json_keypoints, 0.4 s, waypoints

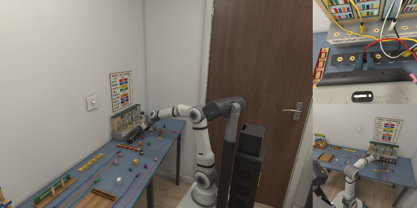R 652 -11 53, 69 20 -69, 26 -96 -1, 11. Base. Camera -205 836 622, 59 -76 -27, -79 -61 -1
{"arm": {"points": [569.2, -35.1, 136.3, 648.4, 3.7, 53.5, 656.5, -25.9, 53.1]}, "base": [0.0, 0.0, 0.000]}

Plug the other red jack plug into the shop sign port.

{"arm": {"points": [569.1, -35.7, 136.2, 646.8, 8.2, 53.3, 657.8, -32.0, 52.8]}, "base": [1.0, 0.0, 0.000]}
